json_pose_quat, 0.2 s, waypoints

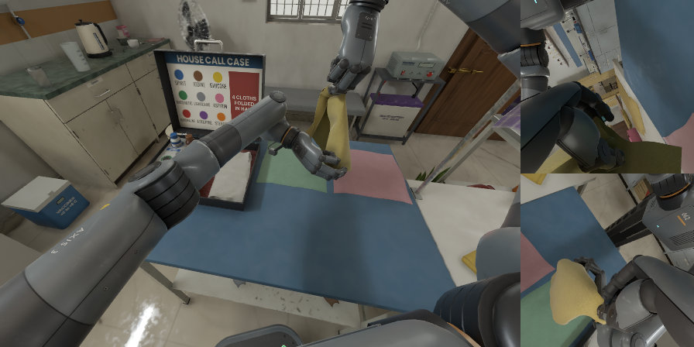R 537 -279 343, 45 9 -89, -88 24 -42, 0, tips 18 40 122, 24 55 125, 6 52 123, -14 43 56. L 475 -306 143, -12 -94 -31, 99 -12 -1, 42, tips 17 -14 124, 26 -73 125, 6 -72 125, -13 -40 66. Base. Head -11 46. Camera 129 -16 519, 68 -14 -72, -20 -98 0
{"right": {"position": [0.537, -0.279, 0.343], "rotation": [0.209, -0.607, 0.759, -0.107], "gripper": 0.000, "thumb": [0.018, 0.040, 0.122], "index": [0.024, 0.055, 0.125], "middle": [0.006, 0.052, 0.123], "ring": [-0.014, 0.043, 0.056]}, "left": {"position": [0.475, -0.306, 0.143], "rotation": [0.386, 0.604, 0.540, -0.441], "gripper": 0.042, "thumb": [0.017, -0.014, 0.124], "index": [0.026, -0.073, 0.125], "middle": [0.006, -0.072, 0.125], "ring": [-0.013, -0.040, 0.066]}, "base": [0.000, 0.000, 0.000], "head": [-0.200, 0.799]}

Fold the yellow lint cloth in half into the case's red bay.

{"right": {"thumb": [0.019, 0.051, 0.118], "index": [0.023, 0.046, 0.122], "middle": [0.006, 0.048, 0.121], "ring": [-0.013, 0.042, 0.057]}, "left": {"position": [0.478, -0.305, 0.142], "gripper": 0.033, "thumb": [0.017, -0.019, 0.124], "index": [0.026, -0.068, 0.125], "middle": [0.006, -0.066, 0.125], "ring": [-0.013, -0.041, 0.066]}}
